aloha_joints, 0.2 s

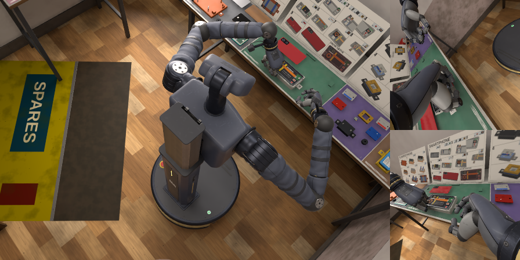R joints 20 52 -11 129 72 -61 60, 470 -147 883, -1 78 -62, 100 2 1, 4, tips 18 33 107, 18 61 108, 6 44 74, -10 40 66, -21 39 60. L joints 72 30 -62 97 88 -85 -40, 507 58 828, 13 16 -98, 17 97 18, 13, tips 18 -27 106, 17 -66 107, 6 -43 74, -10 -40 66, -21 -40 59. Torso joints 525. Base. Camera -410 -322 2164, 30 27 -92, 72 -69 4
[1.251, 0.517, -1.090, 1.685, 1.544, -1.489, -0.697, 0.13, 0.018, -0.027, 0.106, 0.017, -0.066, 0.107, 0.006, -0.043, 0.074, -0.010, -0.040, 0.066, -0.021, -0.040, 0.059, 0.352, 0.910, -0.195, 2.251, 1.250, -1.056, 1.052, 0.05, 0.018, 0.033, 0.107, 0.018, 0.061, 0.108, 0.006, 0.044, 0.074, -0.010, 0.040, 0.066, -0.021, 0.039, 0.060, 0.525, 0.000, 0.000, 0.000]

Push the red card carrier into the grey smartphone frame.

[1.259, 0.507, -1.101, 1.668, 1.531, -1.499, -0.713, 0.14, 0.018, -0.028, 0.107, 0.017, -0.066, 0.107, 0.006, -0.043, 0.074, -0.010, -0.040, 0.066, -0.021, -0.040, 0.059, 0.352, 0.910, -0.195, 2.251, 1.250, -1.056, 1.052, 0.04, 0.017, 0.033, 0.107, 0.018, 0.062, 0.108, 0.006, 0.044, 0.074, -0.010, 0.040, 0.066, -0.022, 0.039, 0.059, 0.525, 0.000, 0.000, 0.000]
